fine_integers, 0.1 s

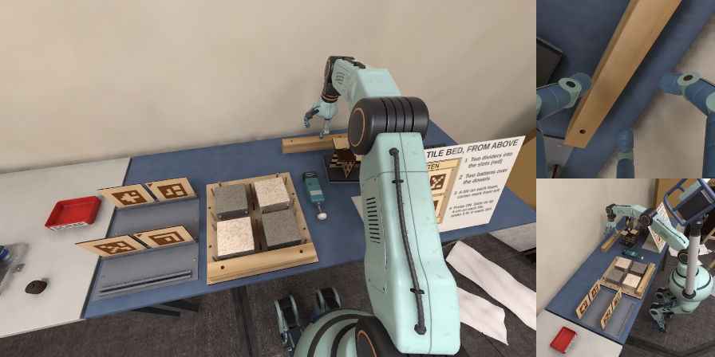R 662 -147 103, 14 0 -99, 99 -6 14, 71, tips 0 -44 146, 38 22 146, -38 22 146. Base. Head -12 53. Camera 49 195 627, 59 -12 -79, -20 -98 0
66196,-14698,10253,22179,20800,1553,7139,0,-4364,14642,3787,2191,14641,-3787,2180,14638,0,0,0,-2013,9182

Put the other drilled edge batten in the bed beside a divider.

66342,-14702,9479,22161,20783,1597,7184,0,-4386,14645,3830,2243,14642,-3796,2165,14638,0,0,0,-2043,9173
